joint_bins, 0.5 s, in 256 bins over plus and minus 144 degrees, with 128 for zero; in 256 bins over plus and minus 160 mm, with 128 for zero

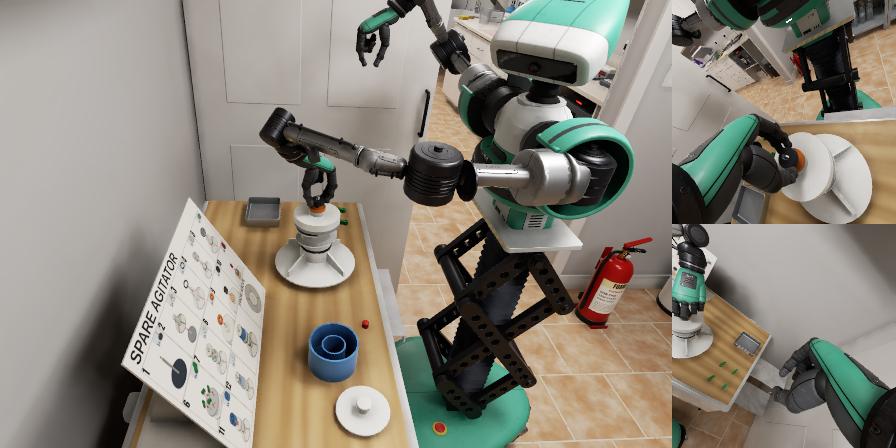R joints 145 78 -94 120 -82 98 -138, 364 -291 465, 0 0 -100, 100 0 0, 7, tips 15 31 124, 15 62 125, 6 44 75, -10 40 66, -21 39 59. L joints 93 8 -87 44 123 -104 -105, 508 20 216, 0 0 -100, 82 57 0, 27, tips 15 -24 124, 24 -66 125, 6 -66 126, -10 -40 66, -21 -39 60. Torso joints 323. Base. Camera 570 923 751, -10 -83 -56, -99 8 6

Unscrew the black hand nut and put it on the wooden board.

128 128 128 128 128 128 128 20 128 128 128 128 128 128 128 128 128 128 128 128 128 128 128 130 147 125 157 126 158 171 22 130 108 123 127 138 125 127 133 124 128 128 124 128 127 125 125 128 128 128
